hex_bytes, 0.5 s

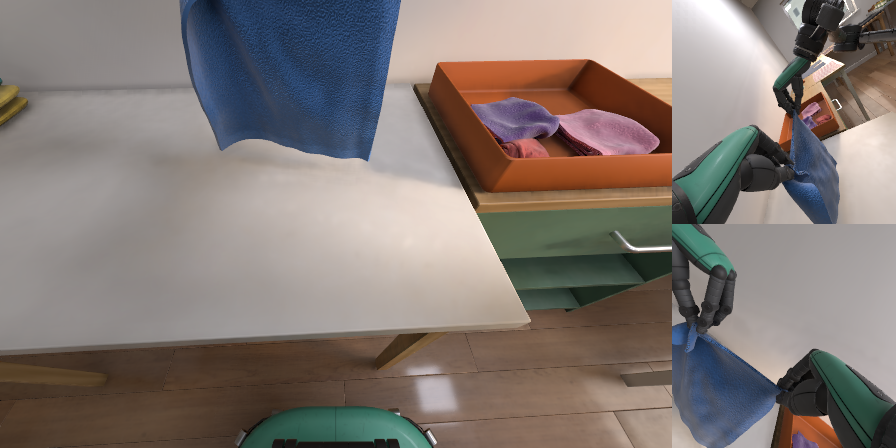R 56 8 318, -6 93 37, -15 -37 92, 0, tips 13 44 125, 22 52 126, 2 51 126, -12 47 122, -27 49 109. L -113 9 318, 33 94 10, -89 35 -30, 0, tips 16 -43 125, 21 -56 127, 1 -52 127, -13 -47 122, -28 -49 109. Base. Head 0 32. Camera 1086, 0 81 59, 100 0 0

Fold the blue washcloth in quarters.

800800800800800800FF1800800800800800800800800800800800800800800800800800800800800800FFF800800800800800800800800800800800800800800800800800800800800
